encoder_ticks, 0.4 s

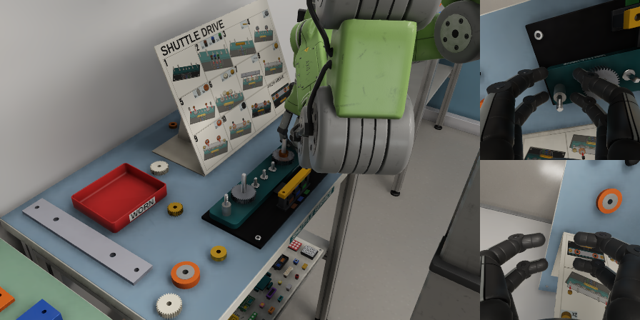R joints 29 -28 79 62 59 -146 -76, 406 -382 1011, 1 -1 -100, -26 96 -1, 32, tips 18 -24 131, 18 24 131, -18 24 131, -18 -24 131. L joints -57 -16 58 62 47 -131 -1, 297 -136 928, 0 0 -100, 26 97 0, 30, tips 18 23 147, 18 -23 147, -18 -23 146, -18 23 147. Torso joints 820. Base. Camera -84 683 1530, 45 -67 -59, -82 -57 2
2382,1732,2943,2751,2717,383,1186,32,18,-24,131,18,24,131,-18,24,131,-18,-24,131,1399,1863,2706,2754,2587,563,2042,30,18,23,147,18,-23,147,-18,-23,146,-18,23,147,820,0,0,2048

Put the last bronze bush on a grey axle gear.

2381,1738,2931,2751,2711,390,1181,31,18,-23,132,18,23,131,-18,24,131,-18,-24,131,1469,1886,2790,2689,2719,429,2189,24,18,20,146,18,-19,146,-18,-20,146,-18,19,146,825,0,0,2048
